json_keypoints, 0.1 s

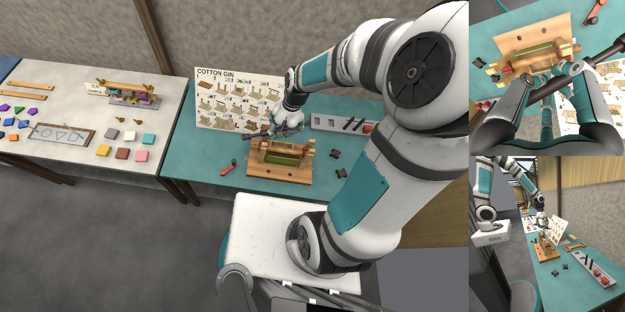R 447 87 1065, 0 0 -100, 93 36 0, 30, tips 0 -10 147, 27 -13 146, 17 24 146, -17 24 146, -36 -10 148. Base. Camera 2 197 1723, 43 7 -90, 16 -99 0
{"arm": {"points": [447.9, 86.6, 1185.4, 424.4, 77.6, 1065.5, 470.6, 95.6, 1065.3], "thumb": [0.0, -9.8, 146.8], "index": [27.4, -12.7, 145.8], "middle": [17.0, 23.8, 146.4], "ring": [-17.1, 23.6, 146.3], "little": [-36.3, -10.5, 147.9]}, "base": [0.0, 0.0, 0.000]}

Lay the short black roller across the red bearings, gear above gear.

{"arm": {"points": [439.7, 55.4, 1168.8, 421.9, 52.5, 1048.9, 456.4, 56.3, 1048.7], "thumb": [0.0, 2.1, 140.2], "index": [27.3, -12.4, 145.7], "middle": [13.8, 14.5, 142.4], "ring": [-15.7, 12.7, 142.5], "little": [-34.8, -8.6, 147.3]}}
